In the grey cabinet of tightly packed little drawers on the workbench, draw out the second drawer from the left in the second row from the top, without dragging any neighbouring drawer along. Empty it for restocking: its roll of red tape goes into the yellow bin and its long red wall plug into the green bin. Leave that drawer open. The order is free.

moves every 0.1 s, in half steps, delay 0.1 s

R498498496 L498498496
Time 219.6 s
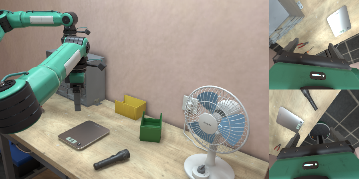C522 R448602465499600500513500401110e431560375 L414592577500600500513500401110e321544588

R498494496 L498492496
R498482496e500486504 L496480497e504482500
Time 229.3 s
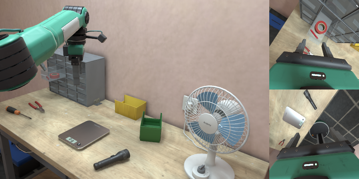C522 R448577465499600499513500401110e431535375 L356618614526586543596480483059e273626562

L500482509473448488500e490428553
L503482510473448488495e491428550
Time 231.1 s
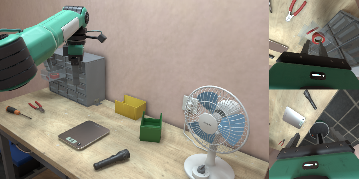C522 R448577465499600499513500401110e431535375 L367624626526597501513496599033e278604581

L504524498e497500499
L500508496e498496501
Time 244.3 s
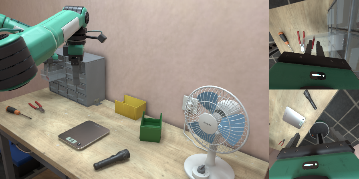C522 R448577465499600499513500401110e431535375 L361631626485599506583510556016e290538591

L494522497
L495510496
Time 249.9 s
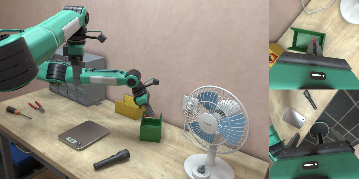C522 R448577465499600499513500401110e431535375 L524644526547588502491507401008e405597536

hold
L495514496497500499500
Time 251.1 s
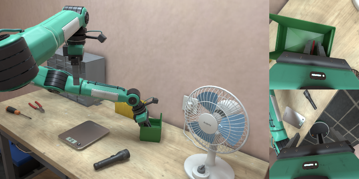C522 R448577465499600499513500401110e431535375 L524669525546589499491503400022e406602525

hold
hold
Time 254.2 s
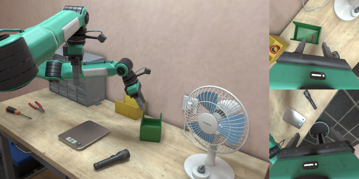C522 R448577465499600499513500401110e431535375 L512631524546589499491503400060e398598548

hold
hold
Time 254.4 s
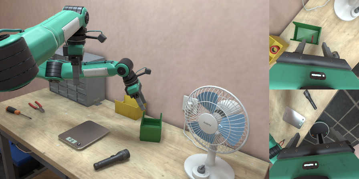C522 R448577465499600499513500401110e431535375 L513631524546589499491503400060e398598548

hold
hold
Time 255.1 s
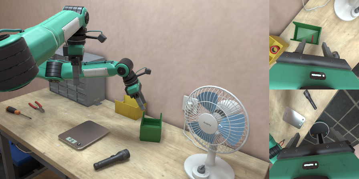C522 R448577465499600499513500401110e431535375 L513631524546589499491503400060e398598548

done
